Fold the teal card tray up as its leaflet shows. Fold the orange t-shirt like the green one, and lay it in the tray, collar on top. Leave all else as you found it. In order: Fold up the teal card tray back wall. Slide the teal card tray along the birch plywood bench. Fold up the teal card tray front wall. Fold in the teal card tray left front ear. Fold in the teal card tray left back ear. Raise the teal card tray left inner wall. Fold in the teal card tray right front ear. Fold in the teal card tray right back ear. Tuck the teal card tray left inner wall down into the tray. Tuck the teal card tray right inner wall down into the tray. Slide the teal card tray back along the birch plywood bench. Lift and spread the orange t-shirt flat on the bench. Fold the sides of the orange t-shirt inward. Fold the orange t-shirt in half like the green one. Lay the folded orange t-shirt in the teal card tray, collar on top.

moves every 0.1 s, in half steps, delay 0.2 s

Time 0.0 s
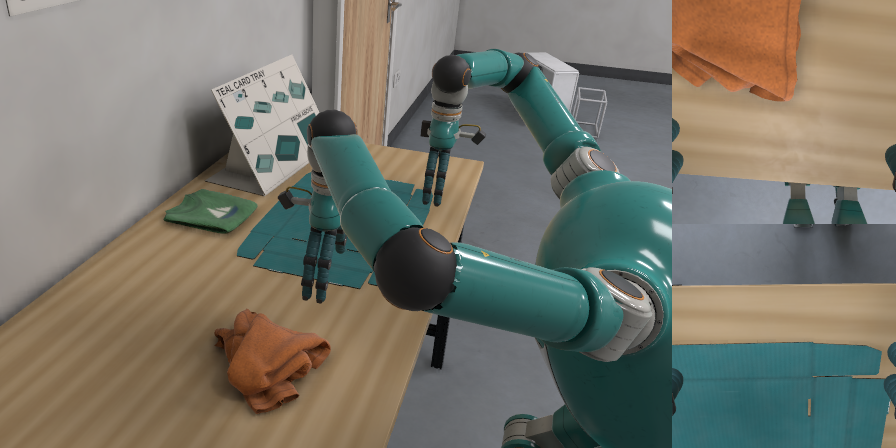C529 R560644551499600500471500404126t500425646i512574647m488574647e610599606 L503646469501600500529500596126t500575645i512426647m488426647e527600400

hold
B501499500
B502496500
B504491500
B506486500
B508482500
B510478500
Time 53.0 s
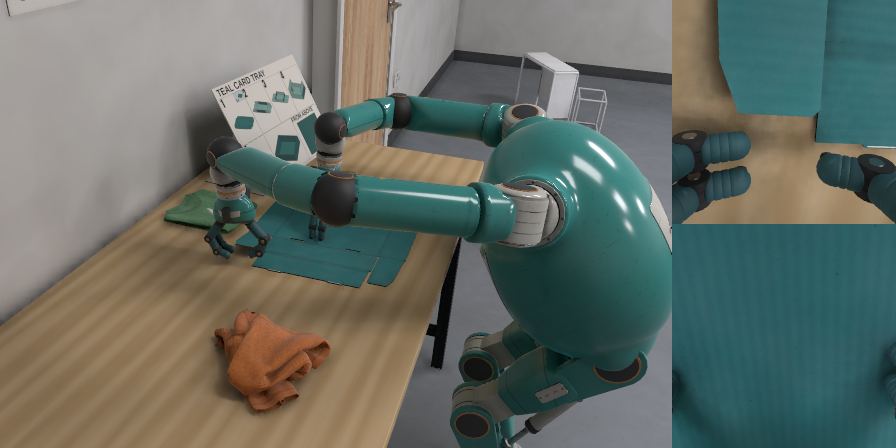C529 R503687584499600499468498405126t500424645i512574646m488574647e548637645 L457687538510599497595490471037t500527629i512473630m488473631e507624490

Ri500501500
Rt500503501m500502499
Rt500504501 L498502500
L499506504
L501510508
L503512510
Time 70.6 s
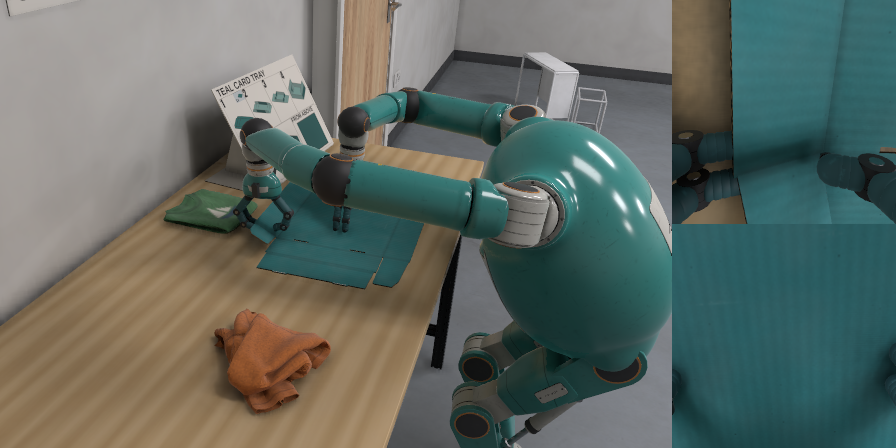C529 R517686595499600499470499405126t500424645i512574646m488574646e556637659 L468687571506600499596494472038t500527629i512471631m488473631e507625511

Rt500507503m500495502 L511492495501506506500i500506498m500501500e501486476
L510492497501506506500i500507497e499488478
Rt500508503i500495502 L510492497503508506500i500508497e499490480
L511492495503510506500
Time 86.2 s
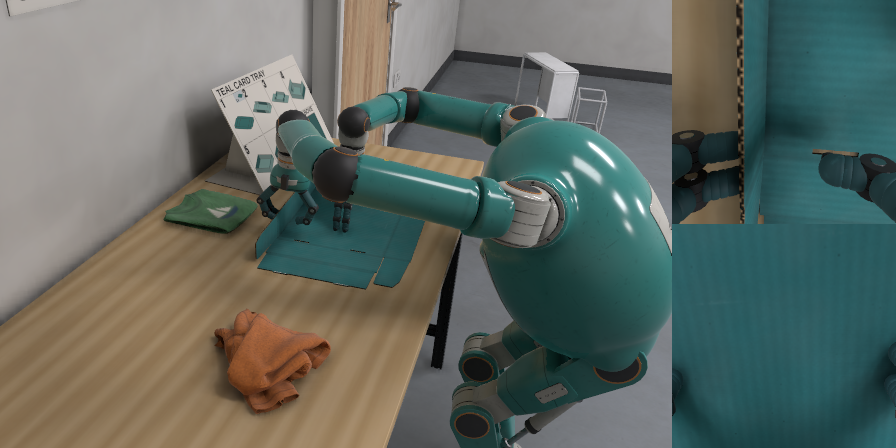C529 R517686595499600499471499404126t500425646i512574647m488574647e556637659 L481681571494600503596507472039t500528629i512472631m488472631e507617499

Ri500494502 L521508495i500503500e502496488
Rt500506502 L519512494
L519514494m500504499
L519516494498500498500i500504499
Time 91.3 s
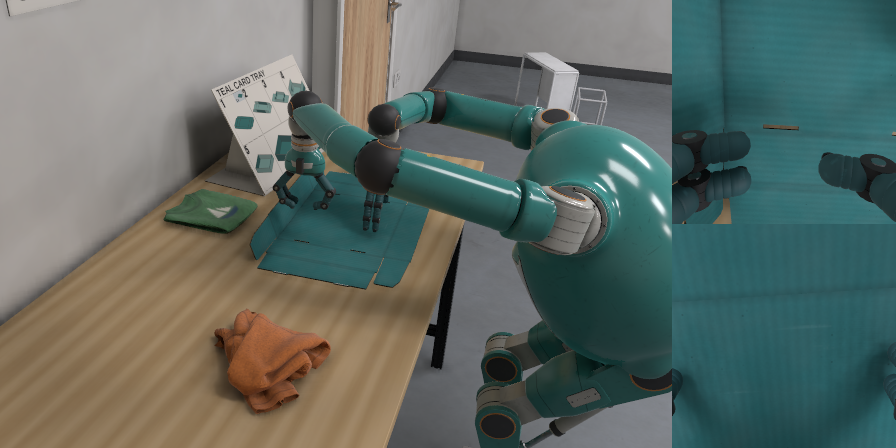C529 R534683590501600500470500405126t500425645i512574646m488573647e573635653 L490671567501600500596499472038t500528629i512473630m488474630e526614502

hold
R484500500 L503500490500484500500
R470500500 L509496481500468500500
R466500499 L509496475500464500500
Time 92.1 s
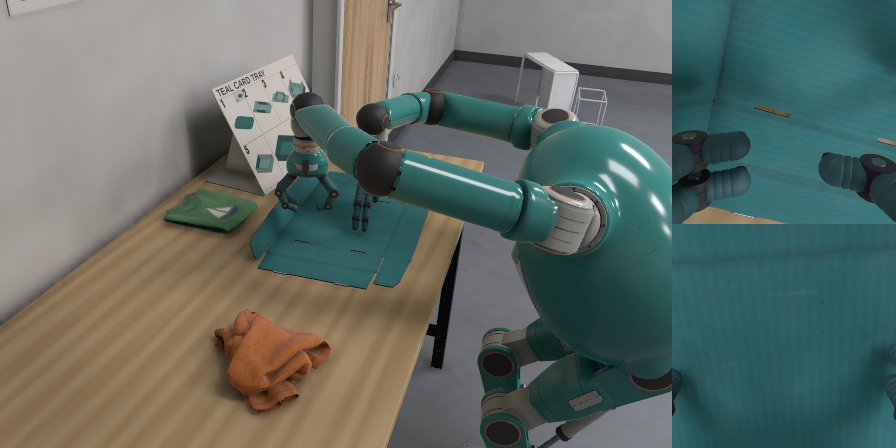C529 R527682590501600500470500404126t500425645i512574646m488573647e571635650 L492670563501600500600499497038t500528629i512473630m488474631e526613497

R464500501 L509496477500464500500
R464500501 L509496477500464500500
R468502500 L509498477500464498500
R480506499500500502500 L509496479500464498500
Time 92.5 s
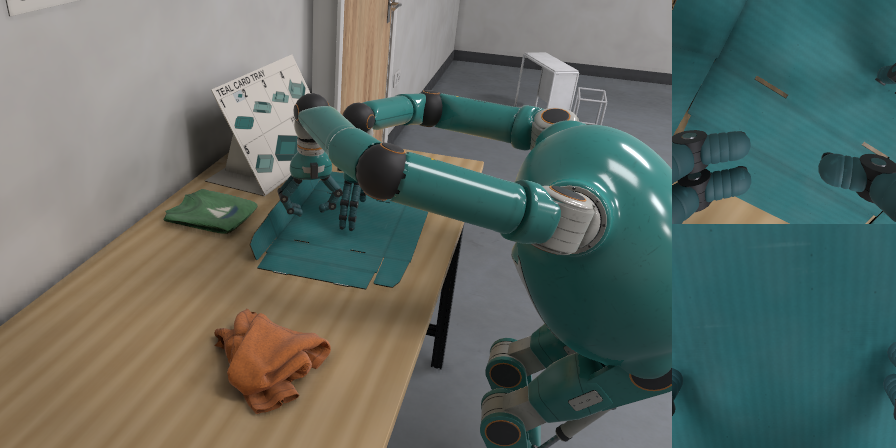C529 R519682590501600500471501404126t500425645i512574646m488573647e568635646 L494669558500600500597500525038t500528629i512473630m488474631e526611491

R494510501 L509496477500464500500e507484477
R500512500 L511496477500464500500e507486477
R500512500 L509496477500462500500
R500512500 L509498477498462500500
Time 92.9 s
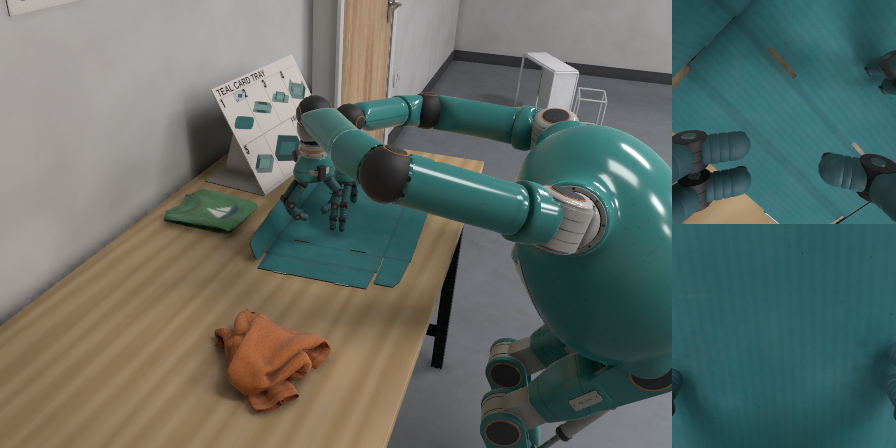C529 R515684590501600500471500404126t500425645i512574646m488573647e567635644 L496668553501600500586499550038t500528629i512473630m488474631e527609485

R500512500 L509496479500464500500
R500512500 L509496479500464500500
R500512500 L509496477500464500500
R496512501 L509498477500464500500
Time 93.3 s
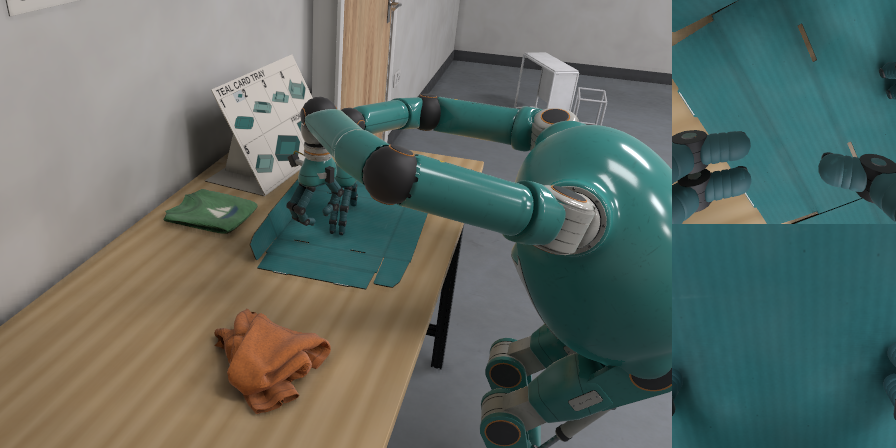C529 R515686590500600500471500404126t500425645i512574646m488574647e567637644 L498667548500600500569500573038t500528629i512473630m488474631e528608480

R492510503 L509498477500464500500
R490510503 L513500481500464500500
R489510505i500500501 L520504487500466500500e509492479
R489510505m500499500 L522506487502466500500e511488479
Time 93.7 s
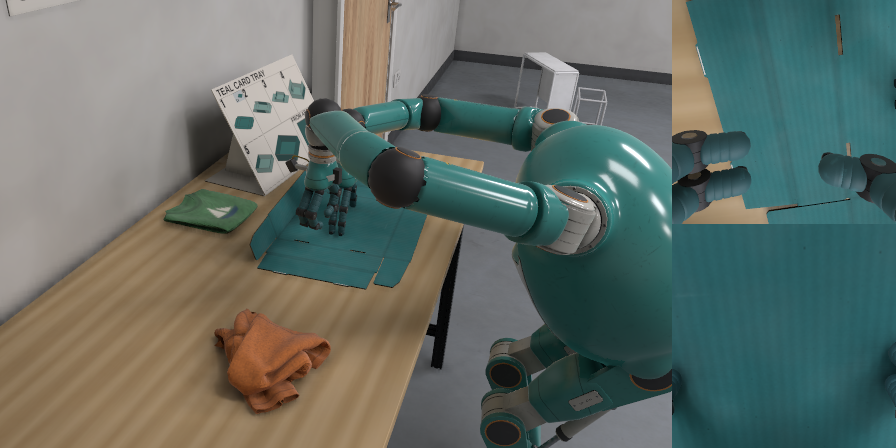C529 R514687591500600499471499404126t500424645i512574646m488575646e567637644 L500666543500600500546500589038t500528629i512473630m488474631e530607475

R489510505t500501501 L522504489502466500500
R487508504 L524506487502466500500
R487508506t500502501i500498501m500498501 L524506489502466500500
R487508506i500497501m500497501 L522506489502466502500
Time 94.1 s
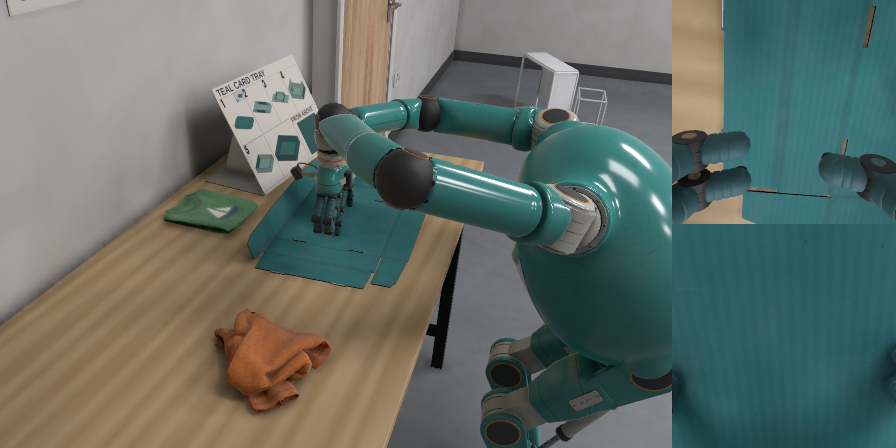C529 R512687591500600499472499404126t500424645i512576646m488576646e566637643 L505667540499600501521499598038t500528629i512473630m488474631e532605470

R489510505i500496501 L522504489502466502500
R494512503t500503501 L522504487502466500500
R496514503i500496501 L524506487502466500500
R498516502m500497502 L524506489502464500500
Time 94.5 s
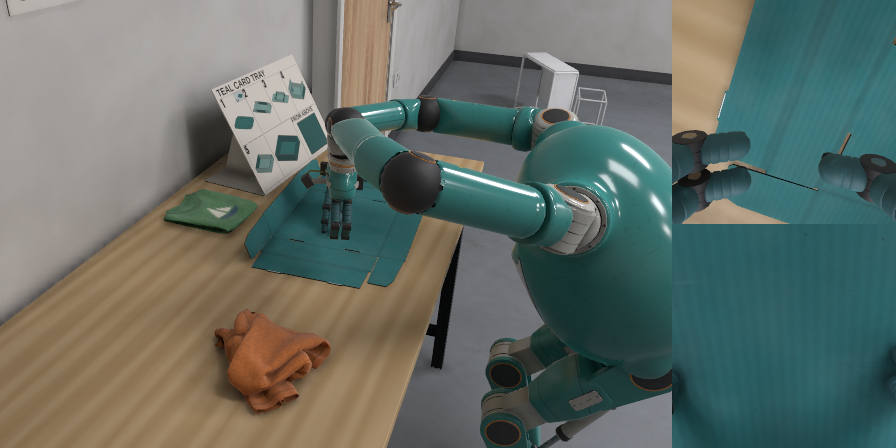C529 R510687592500600499472499404126t500424645i512576646m488575646e566637642 L510668537497600502496498600038t500528629i512473630m488474631e534604465

R498518502i500495502 L522506489502466500500
Rt500504502 L522506489502466502500
Rm500496502 L522506489502466502500e512490485
Rt500505502i500495502 L520504488502466500500
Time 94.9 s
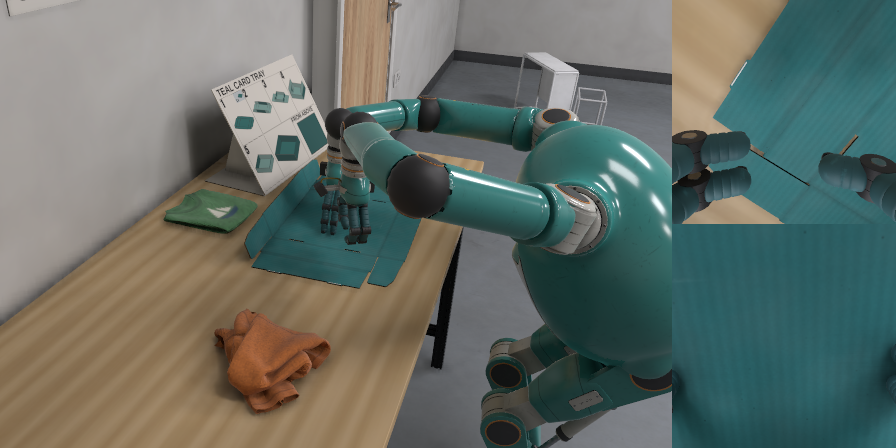C529 R510687592500600499472499404126t500423645i512575646m488575646e566637642 L515669535496600503470496595038t500528629i512473630m488474630e536604461

R499520504i500495502 L522504489502466500500
L522506489502466500500
Rt500505502 L522506489502466500500
Rt500506502i500494502 L522506489502466500500
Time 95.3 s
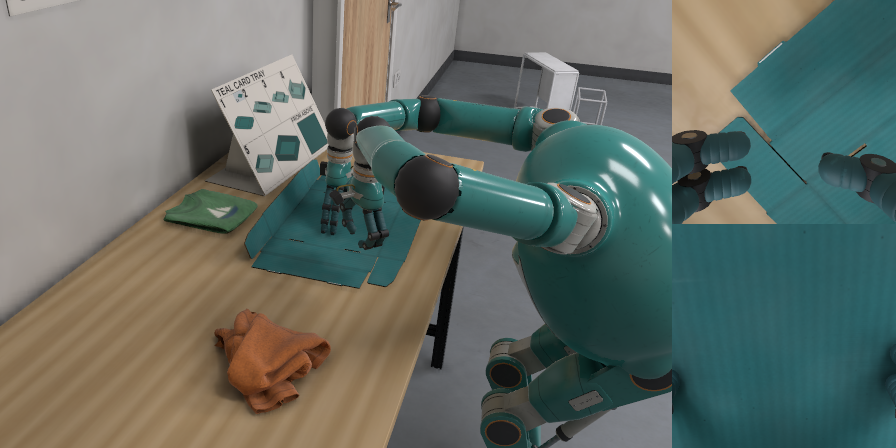C529 R510687592500600499472499404126t500423645i512575646m488575647e566637642 L521670532494600503446494584038t500528629i512473630m488474631e538602458

Rm500495501 L520508488502466502500
Rt500506503i500494503 L517512490502470502500
L513518494504474501500
Rt500507503i500493503m500495502 L510522497504474501500
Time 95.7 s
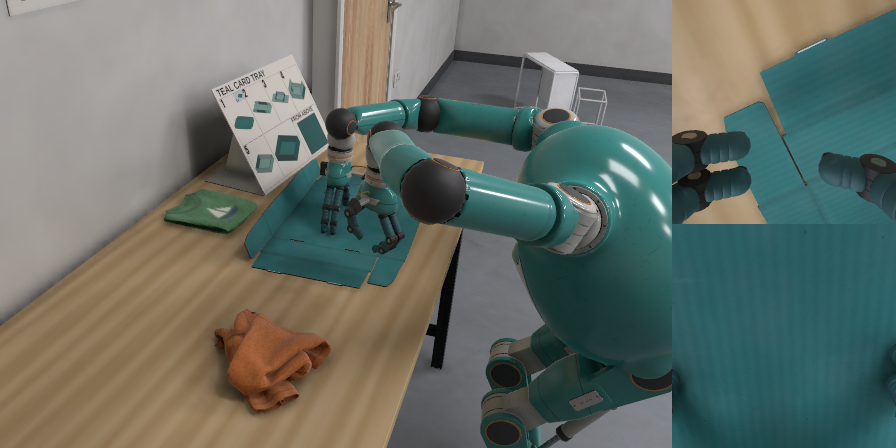C529 R510687592500600499472499404126t500424645i512575646m488575646e566637642 L526671529492600503427492568038t500528629i512473630m488474631e540602455

Rm500495502 L510522497504474503500e503500496
L512522498504476503500e503500496
L512522498504476503500e501504494
Rt500507503i500492503 L513522496504476503500e501504496
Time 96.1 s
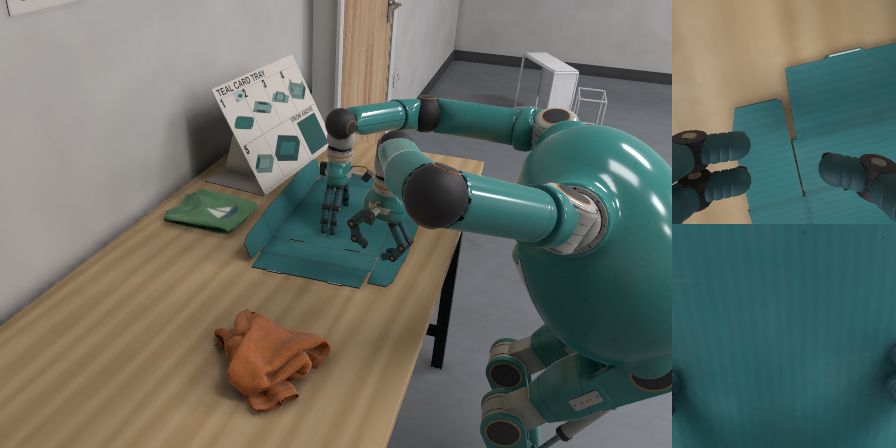C529 R510687592500600499472499404126t500424645i512575646m488575646e566637642 L529675528490599503415490551038t500528629i512473630m488474631e541603453

Rm500494503 L511522495504474503500e501502496
L510522497506474503500
Rt500508503 L510522497504476503500
L510522497504476503500
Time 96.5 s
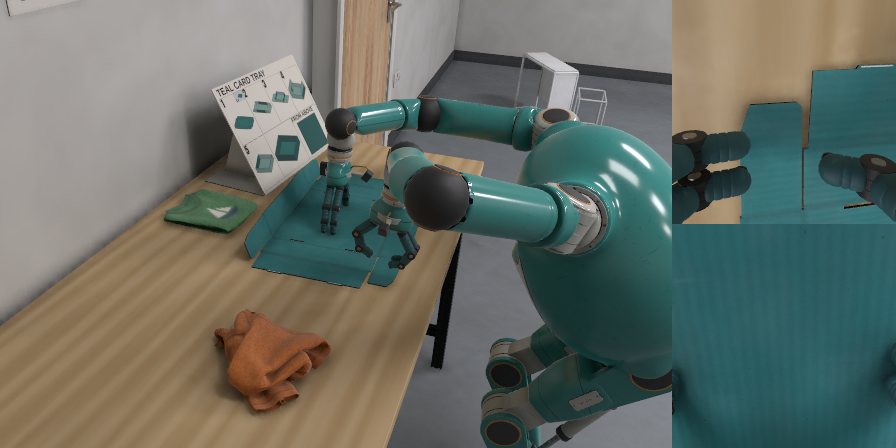C529 R510687592500600499472499404126t500424645i512575646m488575646e566637642 L532679527487599504407486534038t500528629i512473630m488474630e541604452

Ri500492502 L510520497504478503500
L506512499504486501500
Ri500491502
Ri500492503 L498502500
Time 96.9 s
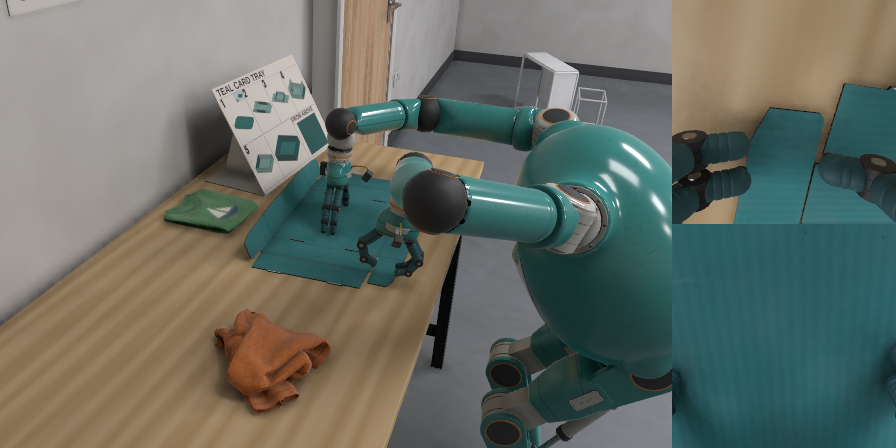C529 R510687592500600499472499404126t500424645i512575646m488575647e566637642 L535684526484599505403483516038t500528629i512473630m488474631e540605452

Rt500508502
Rm500493502
Rt500509502
hold
Rt500509503 L496500501
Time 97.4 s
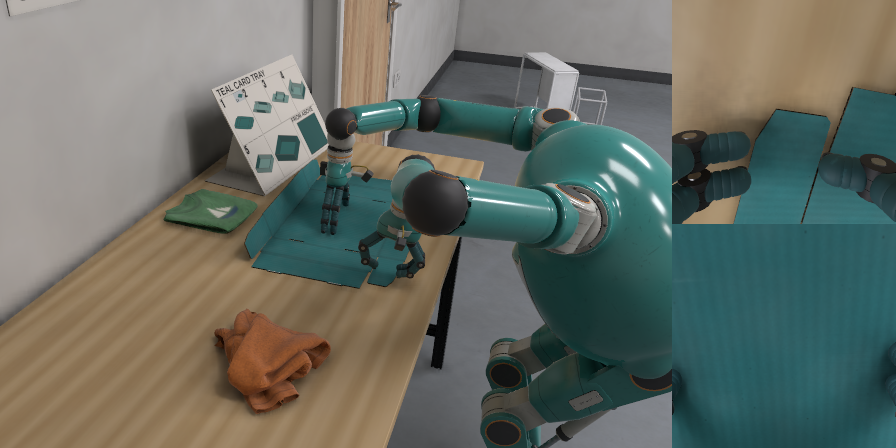C529 R510687592500600499472499404126t500424645i512574646m488575647e566637642 L535684526484599505402483514038t500528629i512473630m488474631e541605452

Rt500509504
Rm500493503
hold
hold
L500506498498498500500
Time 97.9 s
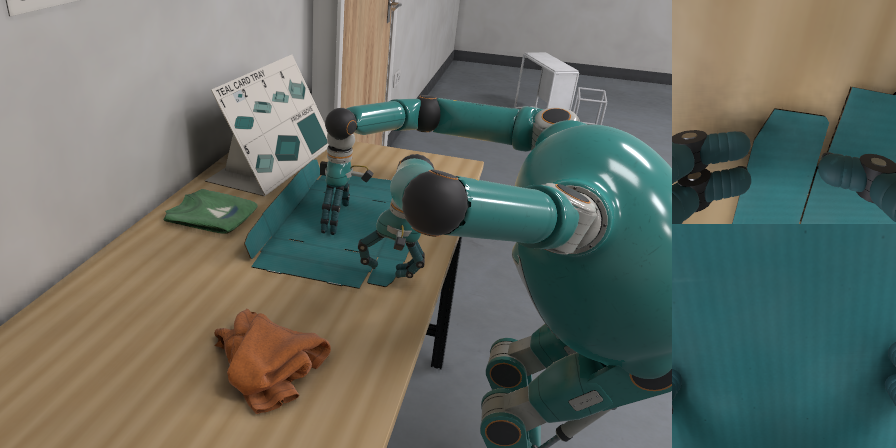C529 R510687592500600499472499404126t500425645i512574646m488574646e566637642 L535684526484599505402484514038t500528629i512473630m488474631e540605452

L501512494
L501516492500498500500
L501514492
L499512496
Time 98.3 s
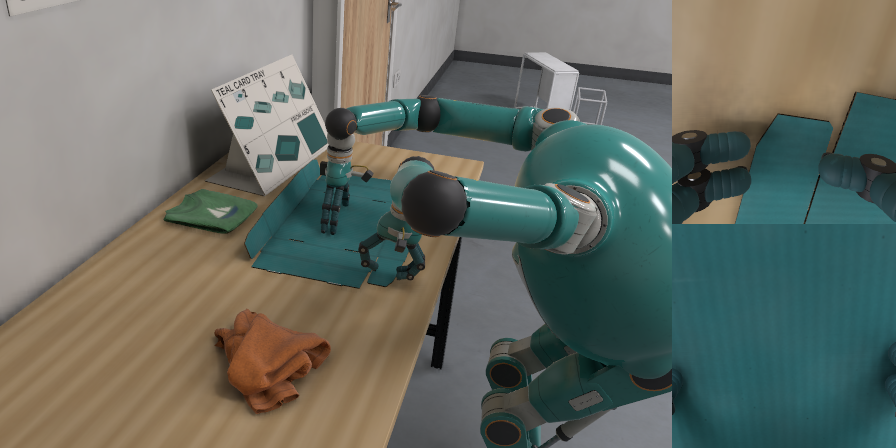C529 R510687592500600499472499404126t500425645i512574646m488574647e566637642 L535686526484599504402484513038t500528629i512473630m488474630e540606452

L498510498
L496510499
L496510501
Rm500492503 L498510502
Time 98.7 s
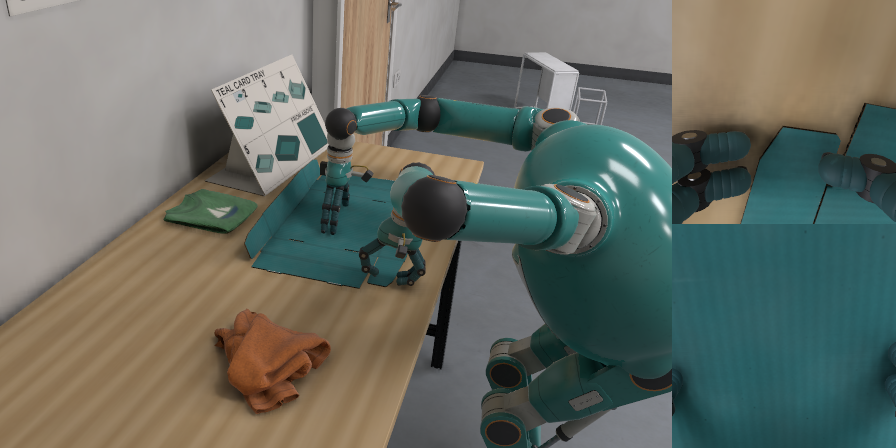C529 R510687592500600499472499404126t500425645i512574646m488574647e566637642 L535688524484599505402483513038t500528629i512473630m488474631e540607451

L498510502
hold
Rt500508504
L498502500
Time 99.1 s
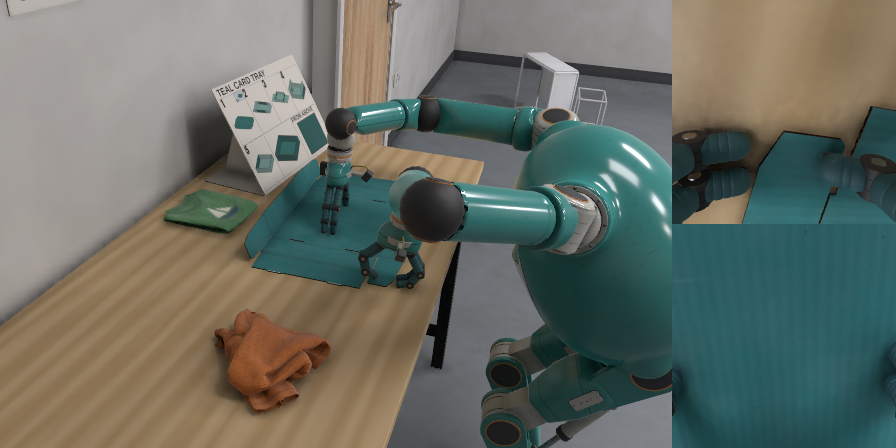C529 R510687592500600499472499404126t500425645i512574646m488574647e566637642 L535690525484599505402484512038t500528629i512473630m488474630e540608452

hold
Ri500494503
L497502504
Rm500493502 L497504506i500499501
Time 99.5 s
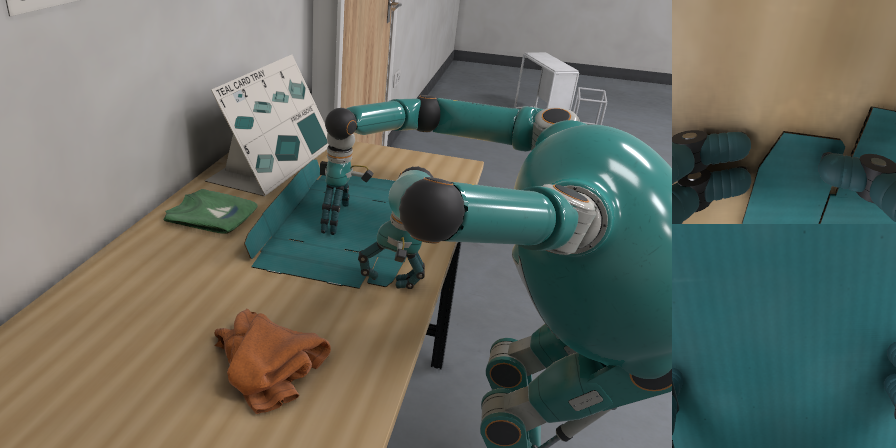C529 R510687592500600499472499404126t500425646i512573647m488574647e566637642 L535690525484599505402483512037t500528629i512474630m488474630e540608452

Rt500508502 L495504505
L494504503
L492504503m500499500
L492504503
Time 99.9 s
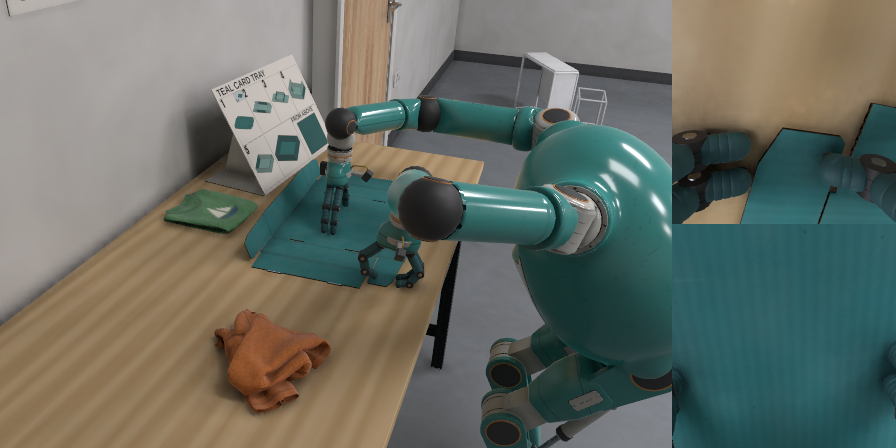C529 R510687592500600499472499404126t500425646i512574647m488573647e566637642 L535690525484599504402484513038t500528629i512473630m488474630e539608452

L490504503i500499502
L490504503
Ri500494502 L492502503m500500501
L494500501498498502500
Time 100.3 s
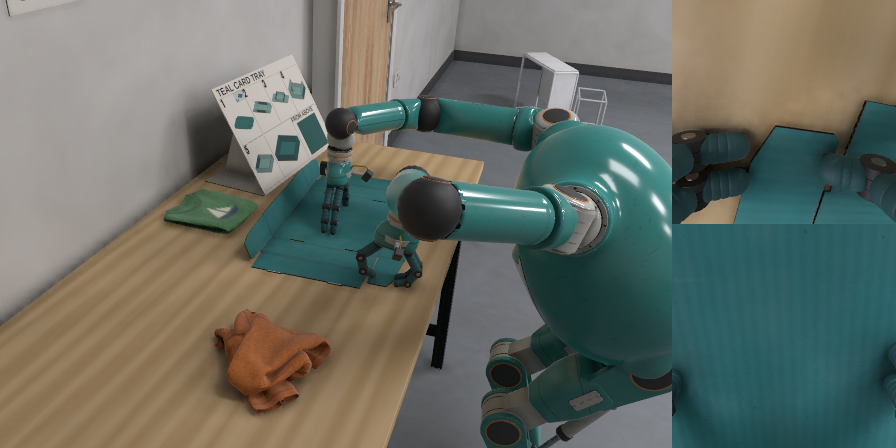C529 R510687592500600499472499404126t500425646i512574647m488573647e566637642 L534690526484599504402484513039t500528629i512473630m488472630e539608453

L494500501i500500501m500502500
L496498503496500501500e496490512
Ri500494502m500494503 L496496503496500501500i500501500m500504499e496488514
L496494503496500501500
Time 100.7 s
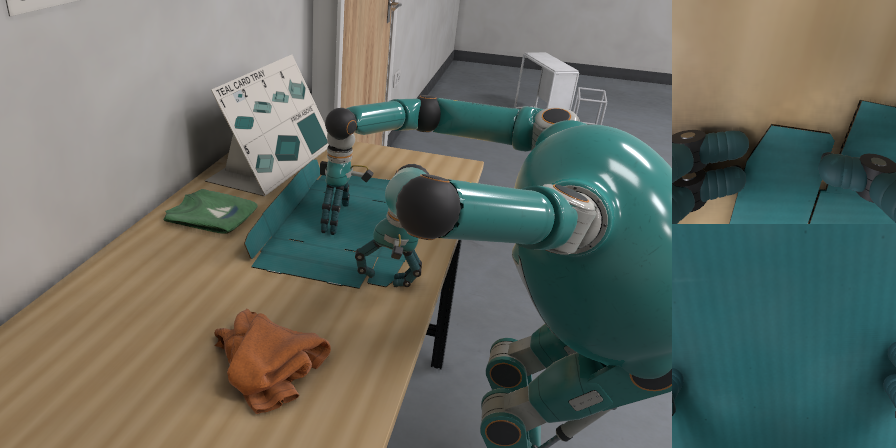C529 R510687592500600499472499404126t500425646i512574647m488573647e566637642 L534690526484599503402484512040t500528629i512472632m488470631e538608453

Rt500507502 L496494503494500503500i500501499m500505499
Rm500494502 L496494503494500503500
L494492503494498501500m500506498
L494492503494498501500
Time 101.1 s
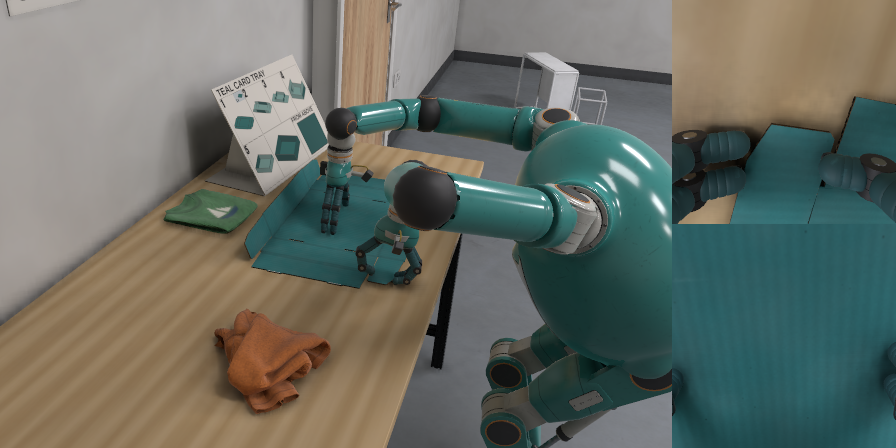C529 R510687592499600499471499404126t500425645i512574647m488574647e566637642 L534688526482598498403483514039t500528629i512473631m488471632e537606456

R500520502t500507503i500494501 L496494503m500507498
Rm500495502 L496494503496500501500
L494496503m500507498
Ri500495502
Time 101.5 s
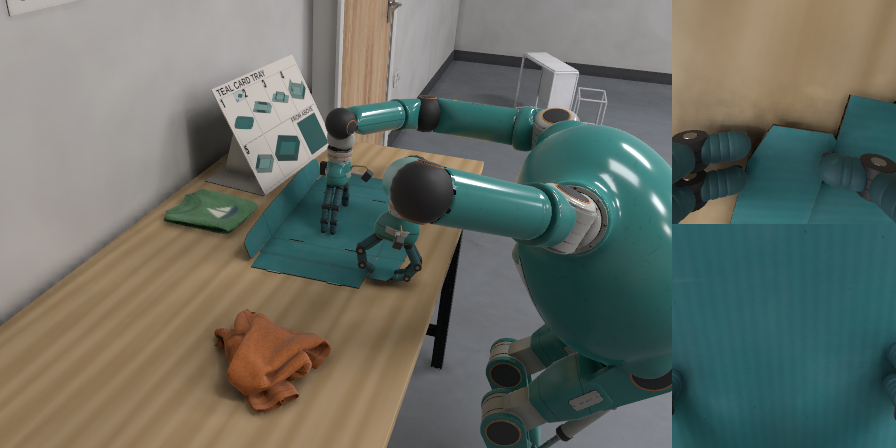C529 R509687592499600499471499404126t500426645i512573647m488573647e566637642 L534687526482598495403483514039t500528629i512474631m488471631e537605459

Ri500496502 Lm500507497
Rt500505502
Ri500496502
Ri500497502 L494496503498498502500m500507497
Rm500496501 L493492505496498499500
Ri500497501 L497490506492500497500m500502500
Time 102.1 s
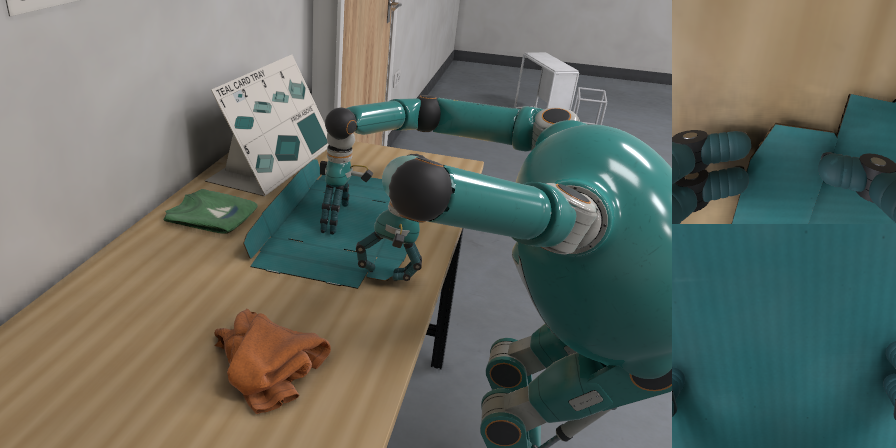C529 R509686592499600499471499404126t500426646i512573647m488573647e566637642 L533687526481598493403482515038t500528629i512474631m488473631e536604460

Rt500504502i500497501 L497490504492500497500m500496502
L496492503493500495500
Ri500498501 L496492503493500493500m500496501
L494492503493500491500
